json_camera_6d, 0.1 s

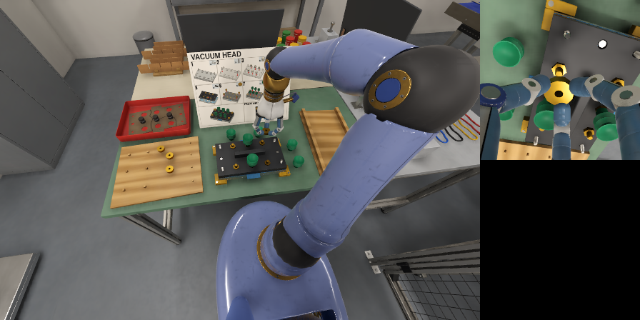R 99 -113 679, 0 54 84, -10 84 -54, 22, tips 0 -19 146, 14 11 145, -16 12 146. Base. Head -9 57. Camera 636, 0 -54 -84
{"arm": {"position": [0.099, -0.113, 0.679], "rotation": [0.995, 0.090, -0.052, -0.104, 0.838, -0.535], "gripper": 0.022, "thumb": [0.000, -0.019, 0.146], "index": [0.014, 0.011, 0.145], "middle": [-0.016, 0.012, 0.146]}, "base": [0.000, 0.000, 0.000], "head": [-0.150, 1.001]}

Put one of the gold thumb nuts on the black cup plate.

{"arm": {"position": [0.136, -0.114, 0.691], "rotation": [0.997, 0.064, -0.045, -0.078, 0.841, -0.536], "gripper": 0.008, "thumb": [0.000, -0.006, 0.140], "index": [0.003, 0.000, 0.138], "middle": [-0.003, 0.000, 0.138]}, "base": [0.000, 0.000, 0.000], "head": [-0.149, 0.999]}
